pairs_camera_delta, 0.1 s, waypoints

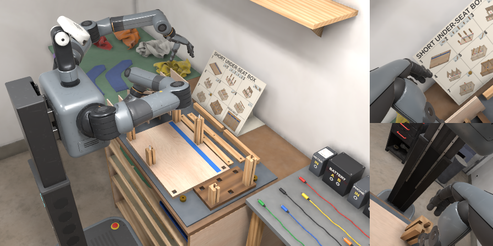R -263 -4 1707, 0 79 62, -83 34 -44, 46, tips 17 15 124, 26 79 125, 6 78 124, -13 40 66. L -17 -346 1888, -1 78 63, -89 28 -36, 96, tips 17 13 122, 29 -106 123, 6 -107 125, -18 -107 121. Base. Camera 1196, 1 -78 -62

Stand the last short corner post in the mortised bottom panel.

R: position x=+27 y=-9 z=-40 rotation rx=-0.3 ry=+5.2 rz=+4.1 grip=+1 thumb thumb_x=+0 thumb_y=-1 thumb_z=+0 index index_x=+0 index_y=+0 index_z=+0 middle middle_x=+0 middle_y=+0 middle_z=+0 ring ring_x=+0 ring_y=+0 ring_z=+0 | L: position x=+0 y=+0 z=-1 rotation rx=+0.0 ry=-0.5 rz=-0.7 thumb thumb_x=+0 thumb_y=+0 thumb_z=+0 index index_x=+0 index_y=+0 index_z=+0 middle middle_x=+0 middle_y=+0 middle_z=+0 ring ring_x=+0 ring_y=+0 ring_z=+0 | base forward=+0 left=+0 turn_left=+0.0
